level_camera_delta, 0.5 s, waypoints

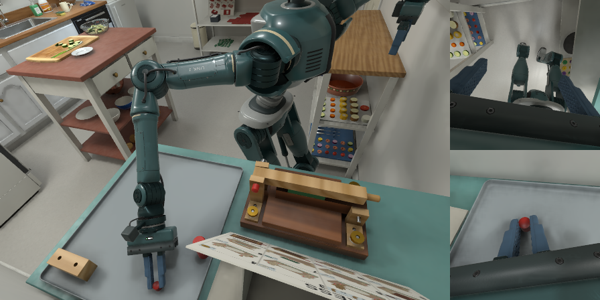R -223 591 161, 7 61 -79, -100 0 -8, 16. L 528 327 757, 0 100 0, -62 0 -79, 110. Base. Camera 613, -7 70 71, 100 10 0

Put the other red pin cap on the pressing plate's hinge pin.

R527414569514562506484 L500500500 B500500500
